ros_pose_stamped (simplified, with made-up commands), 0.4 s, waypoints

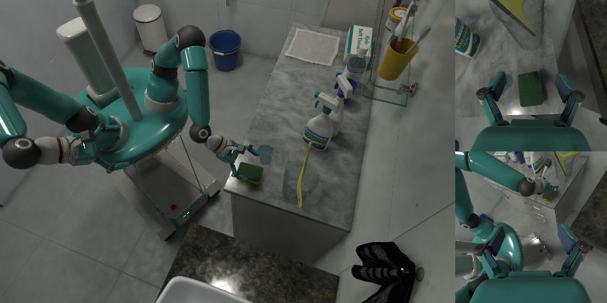R 406 -179 370, 21 80 -56, 84 -44 -32, 96. L 614 128 113, 65 37 -66, 29 -93 -24, 90. Camera 942 -273 1044, -40 35 -85, 71 71 -4
right_pose: {position: {x: 0.4062, y: -0.1789, z: 0.3698}, orientation: {x: -0.792, y: -0.392, z: -0.306, w: 0.355}}
right_gripper: {position: 0.0960}
left_pose: {position: {x: 0.6136, y: 0.1283, z: 0.1132}, orientation: {x: -0.908, y: -0.090, z: -0.375, w: 0.167}}
left_gripper: {position: 0.0898}

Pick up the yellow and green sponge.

right_pose: {position: {x: 0.4063, y: -0.1788, z: 0.3697}, orientation: {x: -0.792, y: -0.392, z: -0.306, w: 0.355}}
left_pose: {position: {x: 0.5705, y: 0.1330, z: 0.0891}, orientation: {x: -0.938, y: -0.220, z: -0.261, w: 0.059}}
